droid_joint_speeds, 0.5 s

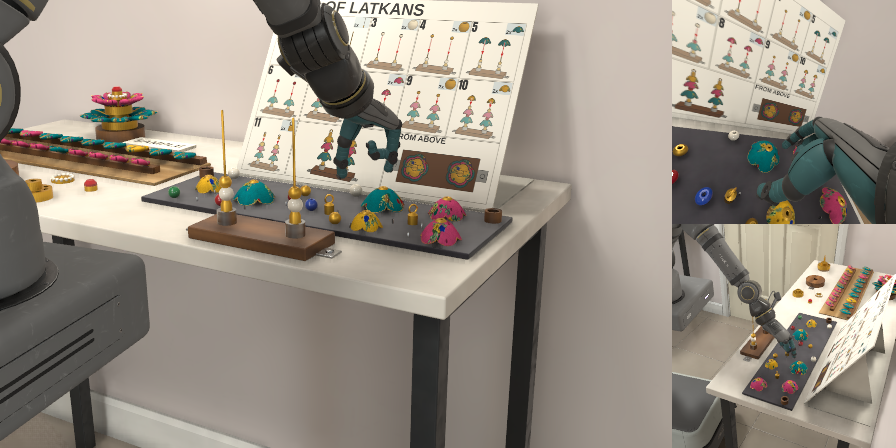R joints 27 35 8 100 -38 5 62, 581 -162 72, 21 23 -95, 75 -67 1, 37, tips 13 5 104, 12 73 106, 5 36 62. Torso joints 464. Camera -422 -512 344, 88 35 -31, 36 -93 0

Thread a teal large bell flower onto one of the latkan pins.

[0.05, 0.19, 0.04, -0.22, 0.00, 0.04, -0.06, 0.55, 0.000, 0.000, 0.000, 0.000, 0.000, 0.000, 0.000, 0.000, 0.000, 0.000]
